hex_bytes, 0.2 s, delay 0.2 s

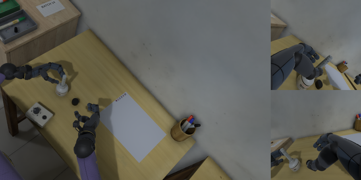R 138 1082 465, -46 56 69, 83 0 55, 45, tips 16 10 106, 26 70 106, 7 70 106. L 22 1122 620, 89 14 -43, -43 -1 -90, 27, tips 17 -19 105, 26 -62 106, 7 -62 106. Camera 1231, 28 84 46, 95 -32 0

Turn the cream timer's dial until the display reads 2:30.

7FF8007FF80080080076D8008008008008008008008008007FB8EC7D477C5D18A59407FF80280D800800800800800800
